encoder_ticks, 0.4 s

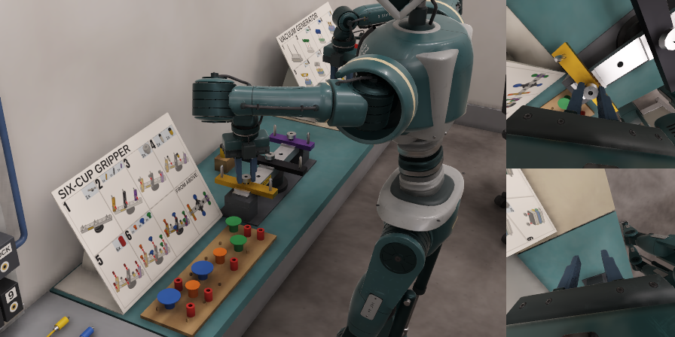R joints 67 87 -74 127 -96 85 -39, 326 -359 172, -1 -1 -100, -98 17 0, 39. L joints 97 36 -119 115 -96 65 -151, 384 135 103, 0 0 -100, -76 -65 0, 24. Torso joints 493. Base. Camera -351 1486 1027, 40 -76 -50, -88 -47 0
2810,3032,1201,3494,960,3019,1601,39,3151,2456,692,3354,959,2786,332,24,493,0,0,2048

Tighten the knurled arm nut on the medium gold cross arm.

2809,3033,1201,3495,959,3018,1601,39,3153,2457,689,3355,963,2784,340,35,494,0,0,2048
